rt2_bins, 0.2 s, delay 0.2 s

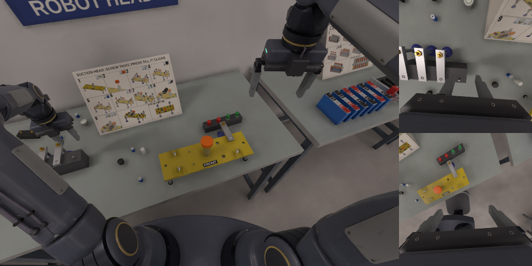R 406 -182 1286, 0 0 -100, 0 -100 0, 110. L 433 522 1005, 0 -1 -100, 37 -93 1, 46. Base. Head 1 54. Camera 46 3 1595, 59 1 -81, 3 -100 0

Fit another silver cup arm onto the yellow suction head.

0 128 128 128 128 128 128 0 125 145 119 128 128 128 147 128 128 128 128 128
